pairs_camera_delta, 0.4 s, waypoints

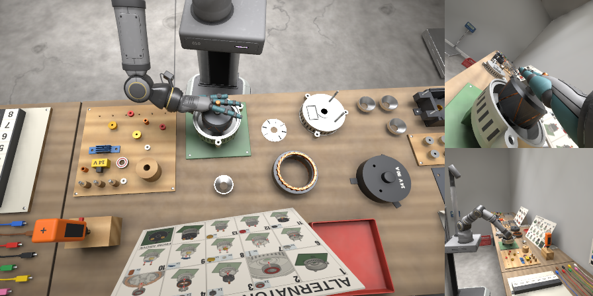R -19 -93 671, 49 35 80, 85 3 -53, 30, tips 51 83 66, 34 121 79, -3 130 84. Base. Camera 674, 1 -35 -94

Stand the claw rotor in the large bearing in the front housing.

position x=-1 y=-1 z=-3 rotation rx=-0.1 ry=+0.0 rz=+0.0 grip=+9 thumb thumb_x=+5 thumb_y=-8 thumb_z=+6 index index_x=-3 index_y=+2 index_z=-2 middle middle_x=+6 middle_y=+2 middle_z=-3 | base forward=+0 left=+0 turn_left=+0.0
